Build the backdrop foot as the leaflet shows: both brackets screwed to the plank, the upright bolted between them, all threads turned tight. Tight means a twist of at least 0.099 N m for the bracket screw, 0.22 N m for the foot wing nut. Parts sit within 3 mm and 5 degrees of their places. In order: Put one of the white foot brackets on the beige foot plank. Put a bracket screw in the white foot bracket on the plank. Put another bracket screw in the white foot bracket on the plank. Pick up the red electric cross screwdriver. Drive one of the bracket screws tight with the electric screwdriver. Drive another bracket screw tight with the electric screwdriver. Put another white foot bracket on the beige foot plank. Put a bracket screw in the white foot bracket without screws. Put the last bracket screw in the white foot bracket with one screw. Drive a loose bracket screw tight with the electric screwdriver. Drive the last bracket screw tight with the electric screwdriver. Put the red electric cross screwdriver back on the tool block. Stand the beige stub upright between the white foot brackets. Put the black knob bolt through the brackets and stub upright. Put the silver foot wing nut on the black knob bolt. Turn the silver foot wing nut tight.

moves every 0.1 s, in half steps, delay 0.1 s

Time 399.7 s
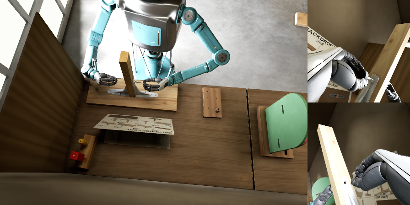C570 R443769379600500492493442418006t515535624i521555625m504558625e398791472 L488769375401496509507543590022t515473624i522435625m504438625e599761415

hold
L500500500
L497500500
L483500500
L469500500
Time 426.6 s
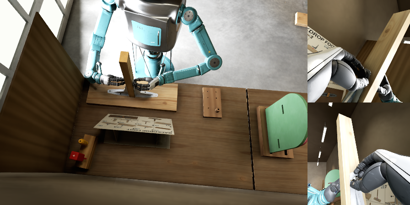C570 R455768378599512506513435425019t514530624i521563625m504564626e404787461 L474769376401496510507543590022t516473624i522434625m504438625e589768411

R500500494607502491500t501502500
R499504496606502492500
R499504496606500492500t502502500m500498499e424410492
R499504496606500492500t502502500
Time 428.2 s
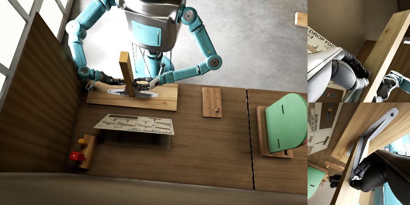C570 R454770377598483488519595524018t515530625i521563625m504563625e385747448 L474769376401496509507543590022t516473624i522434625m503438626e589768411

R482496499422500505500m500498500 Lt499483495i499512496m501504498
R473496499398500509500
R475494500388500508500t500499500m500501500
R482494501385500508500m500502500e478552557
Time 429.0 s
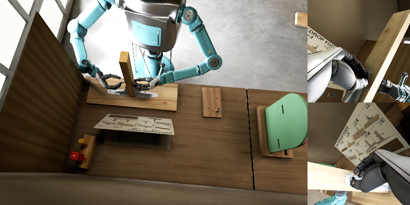C570 R449768378599495509510536407017t516531624i521563625m504563625e378764465 L474770376401497509507543590022t514473624i522435625m504437626e589768411

R501498504384500506500e572592504
R500500506384500506500
R500500506384500506500
R501502507383498508500
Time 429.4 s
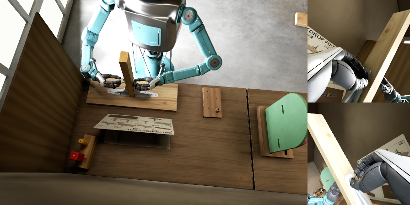C570 R448768378599509507510454412018t515531624i521563625m504563625e392783467 L474770376401497509507543590022t515473624i522435625m504438626e589768411

R504502507384498509500e566494439
R504502507384498509500e551468429
R504504507387498509500e541448422
R506502506407496506500e529442431
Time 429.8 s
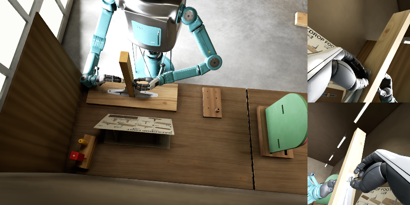C570 R449769379598518495516404477018t515531624i521563625m504563625e406784455 L474769376401497509507543590022t515473624i522435625m504438626e589768411

R508500503431496505500
R516500501460498503500
R523498500487498501500
R524498498504498501500
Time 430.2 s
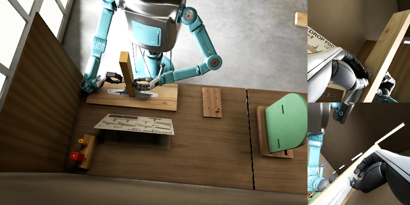C570 R451769379598516488518404519018t515531624i521563625m504563625e411775444 L474770376401496509507543590022t515473624i522435625m504438626e589768411

R523500497517500500500
R514500497552500496500
R503496497588500494500
R497494497603500492500e464550568 Lt503483495i498511497m501505498
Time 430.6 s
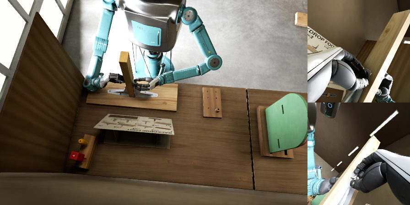C570 R455769379598518495517403483018t515530624i521563625m504563625e411783451 L474770376401497510507543590022t515473624i522435625m504438626e589768411

R499496496606500492500
R500498494606502490500
R500500494606502490500e432500551
R499500496607502491500t502501500m500499500
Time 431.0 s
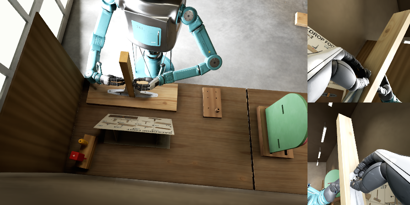C570 R455768378599512506512435425019t514530624i521563625m504564625e404787461 L474770376401496509507543590022t517473624i521434625m504438625e589768411

R499500496606500492500 Lt499484495
R500502494606500492500t502502501
R500504494606502492500m500498500e426410492
R500504497606502492500
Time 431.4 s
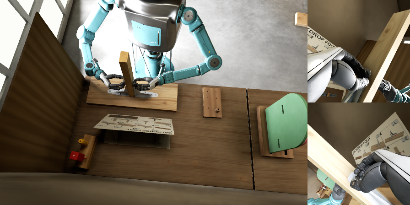C570 R455768377599499510511507401019t514530625i521563625m504564625e387778466 L474770376401496509507543590022t517473624i521434625m504439625e589768411

R499504499606500492500t503502500
R500506497607500491500
R500506497607500494500m500497499e494422460 Lt498483495
R500506500607500494500
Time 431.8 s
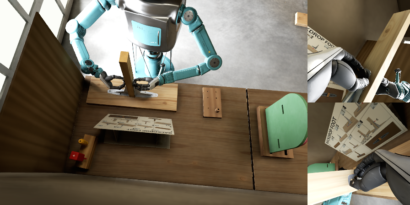C570 R455769377599486504513574435018t516530625i521563625m504564626e378759461 L474770376401496509507543590022t517473624i521434625m504439625e589768411

R500504500607500494500t501502499
R500504503606500492500
R500502503599500494500
R500502503562500497500t501502499
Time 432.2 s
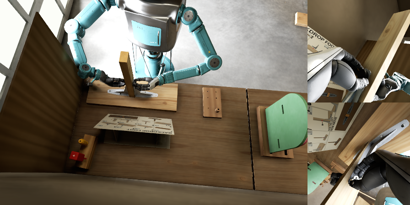C570 R455770376598482491519598506018t516530625i521563625m504563626e382748451 L474770376401496509507543590022t516473624i521434625m504438625e589768411

R500500500
Rt500502499
hold
hold
R489498500462500502500
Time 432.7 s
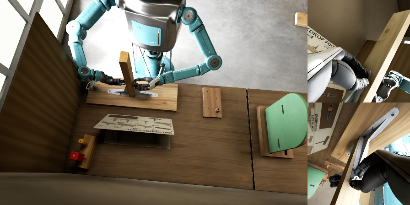C570 R455770376598483488519595524018t515530624i521563625m504563626e385747447 L474769376401496509507543590022t516473624i521434625m504438625e589768411

R479496499422500505500t501503500m500497499
R470496499398500509500t501502500m500498499 Lt498483495
R472494500388500508500t500499500m500501500e463538560
R482494501385500508500
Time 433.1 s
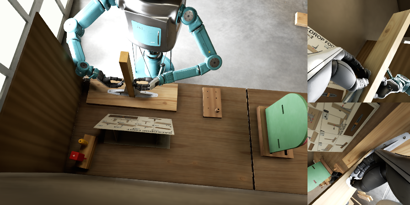C570 R449769377599484500514589457015t516533624i521563625m504561625e377753458 L474769376401496509507543590022t516473624i521434625m504438625e589768411

R493494501384500509500
R500494503383500508500
R500494503384500506500
R501496504384500506500
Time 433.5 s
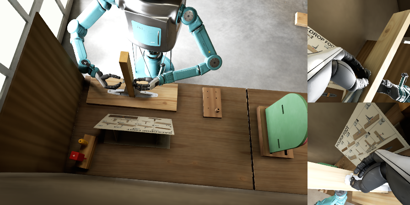C570 R449768378599494509511536407017t515531624i521563625m504562625e378765465 L474769376400496509507543590022t515473624i521434625m504438625e589768411

R501498504384500506500e571588505
R501500504384500506500
R501500507384500506500
R501502507384500506500
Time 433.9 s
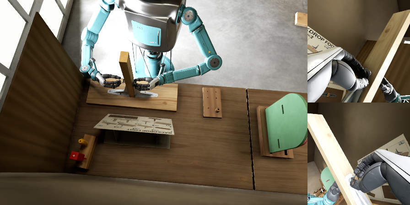C570 R448768379599510507511445417017t515531624i521563625m504562625e396786465 L474769376400496509507543590022t515473624i521434625m504438625e589768411

R503502506384500509500e566494439
R504504507384498509500
R504502507387498509500
R507502504405498507500
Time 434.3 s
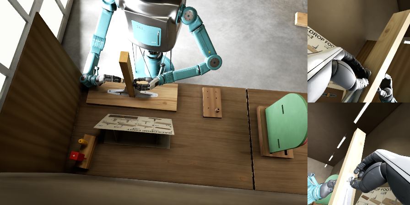C570 R448769379598517495516404477017t515531624i521563625m504562625e406784455 L474769376400496509507543590022t515473624i521435625m504438625e589768411

R508502503431496505500
R514500500462496504500
R521500498
R524498498504500501500
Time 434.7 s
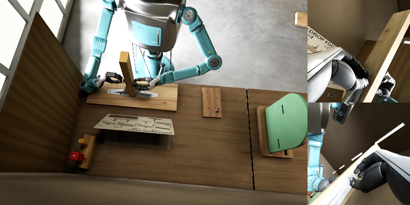C570 R451769379598517488519404519017t515531624i521563625m504562625e412774444 L474769376401496509507543590022t515473624i521435625m504438625e589768411

R523498497518500499500 Lt498484495i500512496m500504498
R514498497552500496500e489540537
R506498497586500493500e473554558
R499498499603500492500
